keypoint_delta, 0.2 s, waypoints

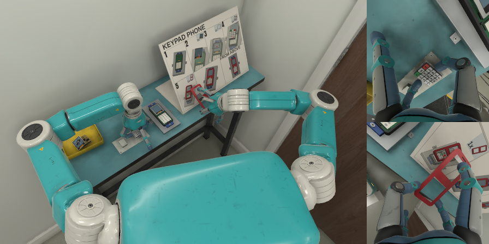R 130 785 636, -32 79 52, 80 -8 60, 42, tips 0 -28 123, 75 0 121, 0 28 123, -75 0 121. L -148 843 540, 0 100 0, 79 0 62, 39, tips 0 26 111, 93 0 111, 0 -26 111, -94 0 111. Base. Camera 855, 3 82 58, 100 -4 0

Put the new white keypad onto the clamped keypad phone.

R500501501512498508488500490t500518492i500500500m500476490r500500500 L500500501503499502496499496t500501500i503500497m500500500r498500498 B500500500
